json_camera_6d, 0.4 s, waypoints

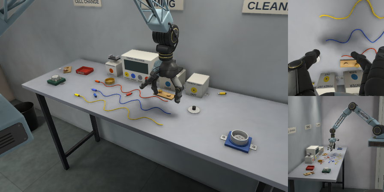R 102 -8 956, 6 85 52, -73 -31 60, 99, tips 0 -64 176, 30 125 157, 0 59 178, -30 124 157. Camera 578, -5 -85 -52
{"arm": {"position": [0.102, -0.008, 0.956], "rotation": [-0.676, 0.416, -0.608, -0.734, -0.315, 0.601], "gripper": 0.099, "thumb": [0.000, -0.064, 0.176], "index": [0.030, 0.125, 0.157], "middle": [0.000, 0.059, 0.178], "ring": [-0.030, 0.124, 0.157]}}

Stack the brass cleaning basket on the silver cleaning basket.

{"arm": {"position": [0.028, -0.042, 1.021], "rotation": [-0.675, 0.416, -0.610, -0.736, -0.317, 0.598], "gripper": 0.096, "thumb": [0.000, -0.061, 0.176], "index": [0.030, 0.125, 0.157], "middle": [0.000, 0.055, 0.178], "ring": [-0.030, 0.124, 0.158]}}
